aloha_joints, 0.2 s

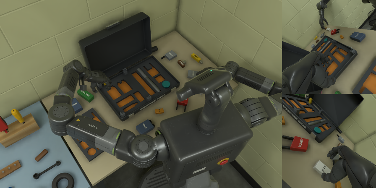R joints 12 69 -25 120 57 -53 14, 396 -298 74, 1 0 -100, 90 43 1, 56, tips 15 12 124, 24 82 125, 6 82 125, -10 40 66, -21 39 60. L joints 94 51 -105 73 133 -68 -80, 503 269 153, 0 0 -100, 0 100 0, 44, tips 15 -17 125, 24 -76 125, 6 -76 125, -10 -40 66, -22 -40 59. Torso joints 358. Base. Camera -319 355 1268, 53 -20 -82, -35 -94 0
[1.635, 0.885, -1.836, 1.275, 2.322, -1.185, -1.394, 0.46, 0.015, -0.017, 0.125, 0.024, -0.076, 0.125, 0.006, -0.076, 0.125, -0.010, -0.040, 0.066, -0.022, -0.040, 0.059, 0.205, 1.197, -0.439, 2.097, 0.992, -0.932, 0.249, 0.58, 0.015, 0.012, 0.124, 0.024, 0.082, 0.125, 0.006, 0.082, 0.125, -0.010, 0.040, 0.066, -0.021, 0.039, 0.060, 0.358, 0.000, 0.000, 0.000]

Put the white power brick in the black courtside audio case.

[1.625, 0.902, -1.823, 1.239, 2.320, -1.225, -1.429, 0.45, 0.015, -0.017, 0.125, 0.024, -0.076, 0.125, 0.006, -0.076, 0.125, -0.010, -0.040, 0.066, -0.022, -0.040, 0.058, 0.139, 1.172, -0.436, 2.078, 0.862, -0.906, 0.372, 0.59, 0.015, 0.011, 0.124, 0.024, 0.083, 0.125, 0.006, 0.082, 0.125, -0.010, 0.040, 0.065, -0.021, 0.039, 0.060, 0.357, 0.000, 0.000, 0.000]
